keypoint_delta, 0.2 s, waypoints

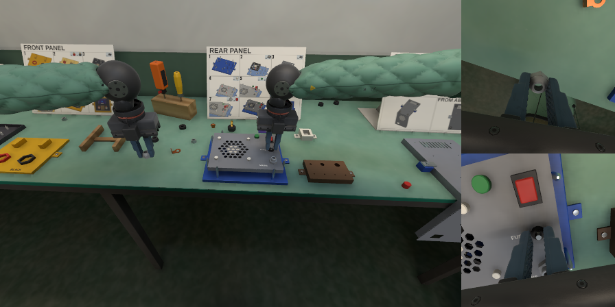R 135 400 491, 0 100 0, 100 0 -4, 15. L -248 375 427, 0 100 0, 100 0 9, 21. Base. Head 3 41. Camera 469, 0 66 75, 100 0 0

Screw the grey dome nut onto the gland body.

R532472492482500501520500498 L598500502481499497523499501 B500500500 E501500
